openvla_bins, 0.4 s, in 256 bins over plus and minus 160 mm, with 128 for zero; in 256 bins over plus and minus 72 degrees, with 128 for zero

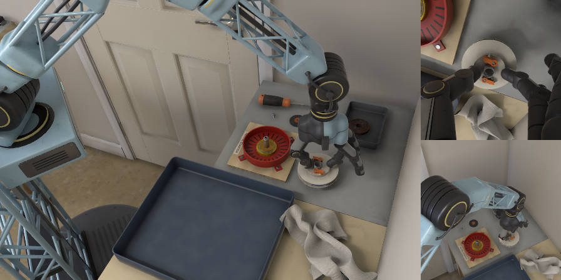R 281 55 1062, 14 66 74, 99 -4 -16, 33, tips 0 -29 176, 30 94 176, 0 27 179, -30 95 176. Base. Camera 936, -14 -66 -74

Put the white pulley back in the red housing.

114 99 107 128 128 128 31 128 128 128 128 128 128 128 128 128 128 128 128 128 128 128
